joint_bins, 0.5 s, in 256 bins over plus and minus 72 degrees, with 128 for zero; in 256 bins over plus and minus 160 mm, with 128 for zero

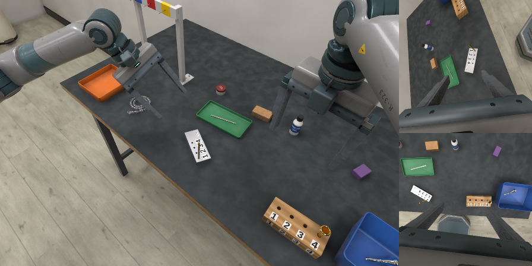R joints 106 17 -93 67 -77 98 -129, 712 -98 1062, 0 0 -100, 0 -100 0, 128. L joints 62 55 -47 108 83 -80 127, 652 278 955, 34 -42 -84, -92 4 -39, 96. Torso joints 638. Camera 344 -168 1466, 44 45 -78, 72 -69 1

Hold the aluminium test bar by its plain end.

128 128 128 129 128 128 128 255 134 102 124 76 126 127 123 30 128
